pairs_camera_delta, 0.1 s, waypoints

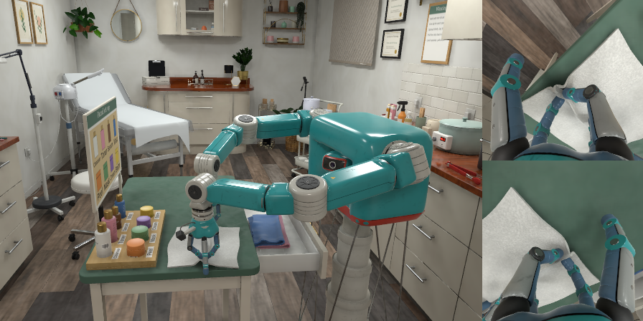R -114 217 1287, -1 96 28, 99 -2 12, 1, tips 0 -8 121, 75 0 121, 0 6 119, -83 0 119. L -105 278 1087, 1 95 30, -99 5 -12, 1, tips 0 9 119, 76 0 121, 0 -5 119, -76 0 122. Base. Camera 1426, 2 -96 -29

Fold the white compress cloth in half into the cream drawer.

R: position x=-1 y=-31 z=-9 rotation rx=+0.3 ry=-0.7 rz=-0.2 grip=-1 thumb thumb_x=+0 thumb_y=+19 thumb_z=-14 index index_x=+0 index_y=+0 index_z=+0 middle middle_x=+0 middle_y=-23 middle_z=-17 ring ring_x=-2 ring_y=+0 ring_z=-1 | L: position x=+4 y=-32 z=-9 rotation rx=+0.4 ry=+0.1 rz=-0.4 grip=-1 thumb thumb_x=+0 thumb_y=-15 thumb_z=-10 index index_x=+0 index_y=+0 index_z=+0 middle middle_x=+0 middle_y=+23 middle_z=-19 ring ring_x=+0 ring_y=+0 ring_z=+1 | base forward=+0 left=+0 turn_left=-0.1
